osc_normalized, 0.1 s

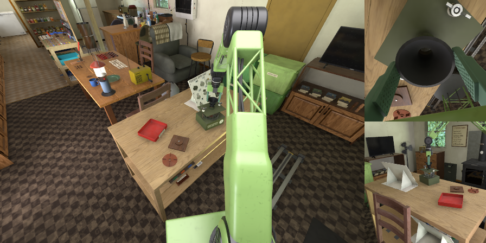R 930 -185 230, 0 0 -100, -31 -95 0, 78. Base. Head -8 43. Camera 22 183 892, 72 -10 -68, -14 -99 0

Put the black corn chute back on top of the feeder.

[0.003, -0.002, -0.018, 0.000, 0.000, 0.000, -0.38, 0.000, 0.000, 0.000, 0.000, 0.000]
